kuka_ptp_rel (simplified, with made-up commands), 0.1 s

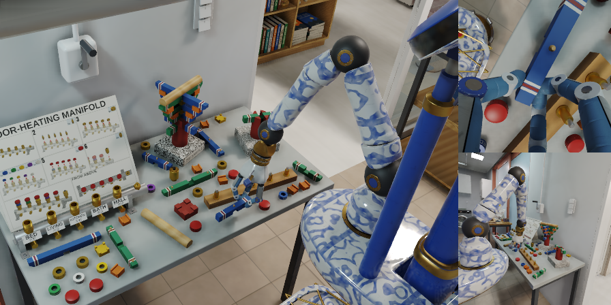R joints 1 31 26 130 8 16 14, 379 198 800, 0 28 -96, 100 0 0, 10, tips 0 -19 146, 6 9 142, -4 9 142. Torso joints 489. Base. Camera -427 1038 1964, 56 -52 -64, -63 -77 9

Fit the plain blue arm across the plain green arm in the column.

PTP_REL {A1 1.09, A2 -1.43, A3 0.25, A4 -0.26, A5 0.54, A6 1.58, A7 0.03}
GRIP(25.6)
